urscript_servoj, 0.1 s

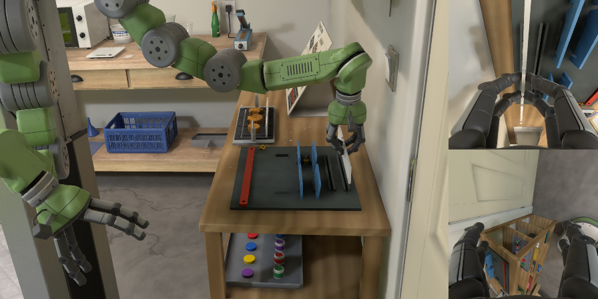R joints 57 -30 22 132 163 142 -117, 335 -313 128, 56 22 -80, -73 -32 -60, 126, tips 18 -74 147, 18 74 147, -18 74 147, -18 -74 147. L joints 5 40 17 45 118 131 142, 638 305 96, -7 24 -97, -96 -29 -1, 0, tips 18 7 146, 18 -8 146, -18 -8 146, -18 7 146. Torso joints 780. Base. Camera 827 -863 640, -38 82 -42, 92 39 -6
servoj([0.9885, -0.5168, 0.3841, 2.3012, 2.8464, 2.4848, -2.0456]) # right
rq_move(0) # right
set_thumb([0.018, -0.074, 0.147]) # right
set_index([0.018, 0.074, 0.147]) # right
set_middle([-0.018, 0.074, 0.147]) # right
set_ring([-0.018, -0.074, 0.147]) # right
servoj([0.0810, 0.6929, 0.2946, 0.7892, 2.0521, 2.2847, 2.4726]) # left
rq_move(255) # left
set_thumb([0.018, 0.007, 0.146]) # left
set_index([0.018, -0.008, 0.146]) # left
set_middle([-0.018, -0.008, 0.146]) # left
set_ring([-0.018, 0.007, 0.146]) # left
set_torso([0.780])
set_base([0.000, 0.000, 0.0000])

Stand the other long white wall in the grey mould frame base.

servoj([0.9911, -0.4873, 0.3236, 2.3312, 2.8477, 2.4841, -2.0477]) # right
servoj([0.1577, 0.4668, 0.5798, 0.8898, 1.9395, 2.5133, 2.2173]) # left
set_thumb([0.018, -0.008, 0.137]) # left
set_index([0.018, 0.015, 0.133]) # left
set_middle([-0.018, 0.016, 0.132]) # left
set_ring([-0.018, -0.018, 0.132]) # left
set_torso([0.783])
set_base([0.000, 0.000, -0.0001])
